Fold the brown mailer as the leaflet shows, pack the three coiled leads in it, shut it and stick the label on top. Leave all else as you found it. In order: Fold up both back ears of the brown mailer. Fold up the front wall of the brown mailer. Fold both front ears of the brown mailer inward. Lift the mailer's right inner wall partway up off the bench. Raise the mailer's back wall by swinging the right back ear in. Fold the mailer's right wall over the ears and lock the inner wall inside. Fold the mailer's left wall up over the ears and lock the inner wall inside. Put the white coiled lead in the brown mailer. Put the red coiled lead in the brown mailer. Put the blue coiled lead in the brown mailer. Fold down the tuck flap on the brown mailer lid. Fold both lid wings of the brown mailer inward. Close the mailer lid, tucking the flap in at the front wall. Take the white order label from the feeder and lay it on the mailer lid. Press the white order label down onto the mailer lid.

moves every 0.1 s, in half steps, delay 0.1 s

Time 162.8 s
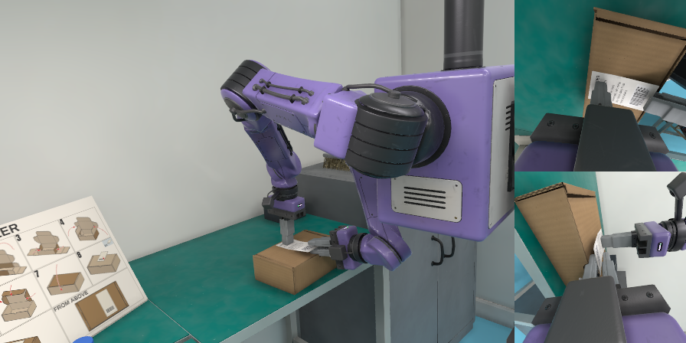C512 R527604494432520571486402514012e567530510 L513607509498600502570503429000e497501443

R534502467485498485500
R534516467475498476488e506484516 L500504500
R522536479476498479500e507496514 L500494500
R507552494e503520499 L504484495
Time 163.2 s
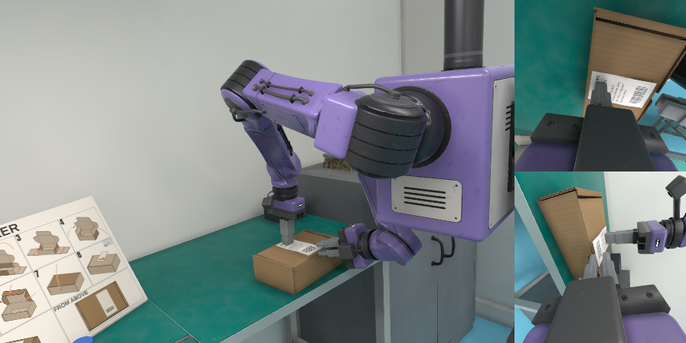C512 R533605488434533567477406524000e568529512 L513607509498600503570503429000e497501443

R492550508e499522493 L524480474
R487534510 L548486449
R490516509 L566498433e511458490
L568508433e515466496
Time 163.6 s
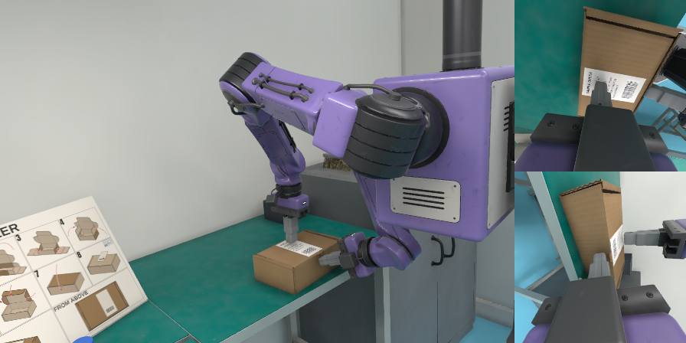C512 R532613489434537566474407527000e568532510 L518605503498600503570504429000e498495441

R498502504 L546520454
L520526478
hold
hold
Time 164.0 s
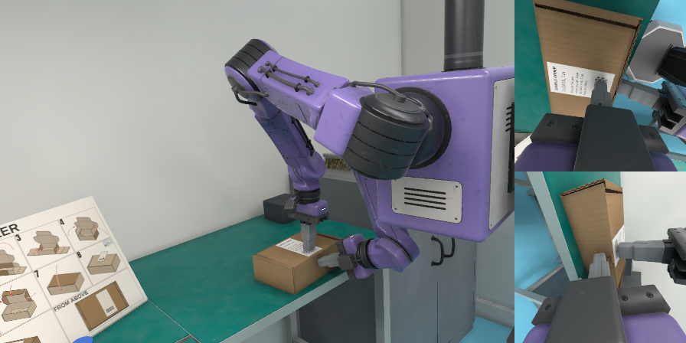C512 R532613489434537566474407526000e568532510 L526608496498600503570504429000e500493442

L499494502
L497484503
L483478519
L466482533
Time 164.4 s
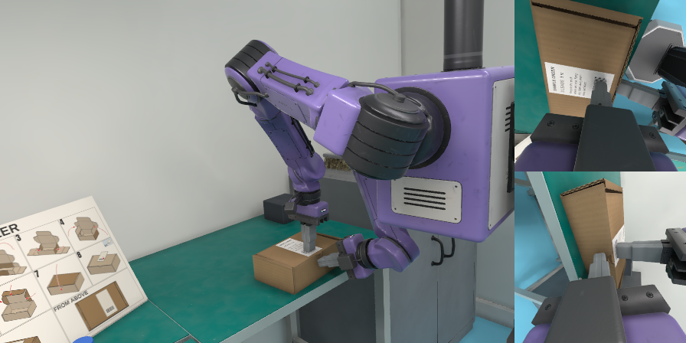C512 R532613489434537566474407526000e568532510 L525606496498600502570503429000e499492441

L454494546
L454506546
L469516532
L485522515
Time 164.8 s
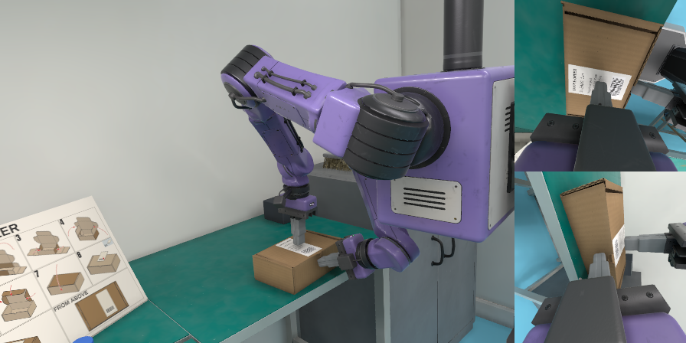C512 R532613489434537566474407527000e568532510 L519605503498600502570503429000e498496441

L497518503
L503510497e496508500
L512506488
L526506474
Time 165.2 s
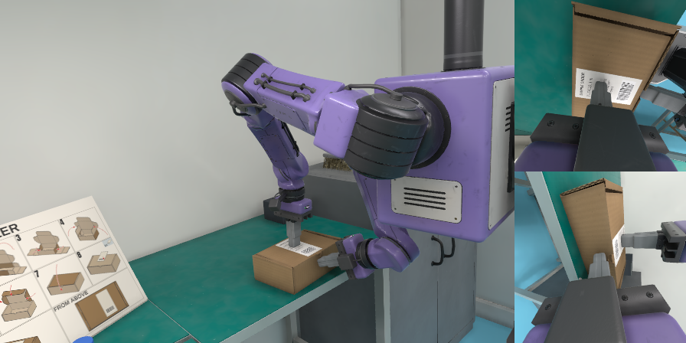C512 R532613489434537566474407527000e568532510 L517607505497600503570504429000e497498442

L538508462
L542508457
L542508457
L539508460
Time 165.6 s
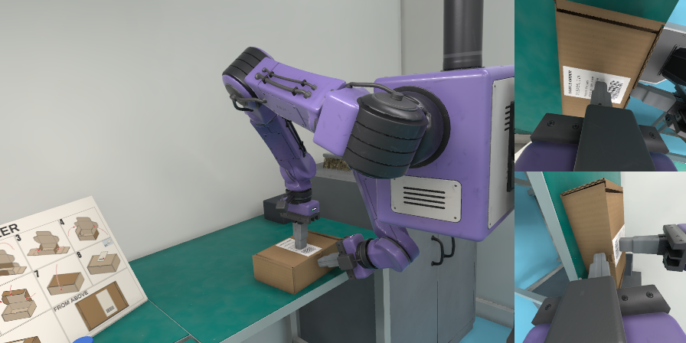C512 R532613489434537566474407527000e568532510 L522608499497600503570504429000e499494442

L531508468
R502498501 L523504477
R514490493499500497500 L512490488
R529478489497500497515 L502470496499500497510e490484483
